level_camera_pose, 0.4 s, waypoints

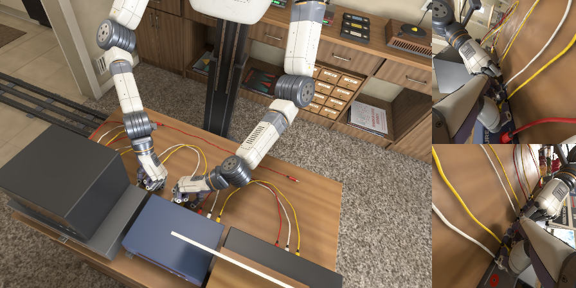R -149 746 369, -38 83 -42, 90 22 -37, 2, tips 15 34 106, 20 57 108, 6 45 63, -10 43 56, -22 42 51. L -32 745 321, -30 84 -45, 92 12 -38, 2, tips 18 -34 107, 20 -56 108, 6 -45 62, -10 -44 56, -22 -42 51. Camera 1572, 8 79 61, 99 -10 0
R463686342462583458590522463002t500500500i500500500m500500500r500500500l500500500 L492686330470584455592512462002t500500500i500500500m500500500r500500500l500500500

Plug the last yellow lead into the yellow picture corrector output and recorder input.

R464687345462583458590522463005t501498500i500504500m500499501 L493687332470584455592512462007t500502500i500496500r499500499
